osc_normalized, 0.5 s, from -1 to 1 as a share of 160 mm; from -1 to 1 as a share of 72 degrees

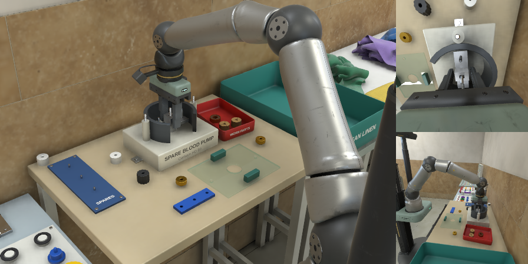R 635 -103 79, 0 0 -100, 100 1 0, 40. Camera -239 576 710, 64 -57 -52, -66 -75 1

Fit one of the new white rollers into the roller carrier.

[-0.001, -0.001, 0.272, 0.000, 0.000, 0.000, 0.09]
